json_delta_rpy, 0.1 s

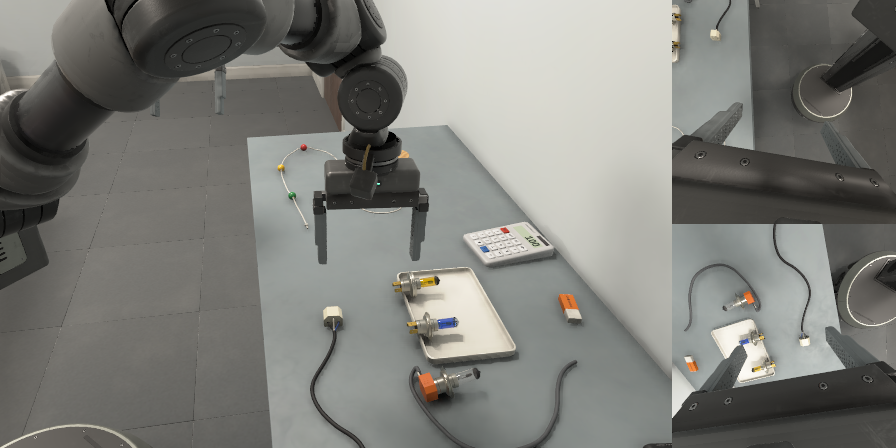R 347 -588 202, -6 -6 -100, -63 78 0, 110. L 462 -125 257, -40 -30 -86, -50 86 -7, 110. Camera -148 -883 616, 69 48 -54, 58 -82 1

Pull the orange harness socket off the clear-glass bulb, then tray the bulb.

{"right": {"position": {"x": -0.3, "y": -6.1, "z": -4.1}, "rotation": {"roll": 0.0, "pitch": 0.3, "yaw": 4.5}}, "left": {"position": {"x": 0.4, "y": -4.1, "z": -3.5}, "rotation": {"roll": -1.4, "pitch": 2.9, "yaw": 3.0}}}
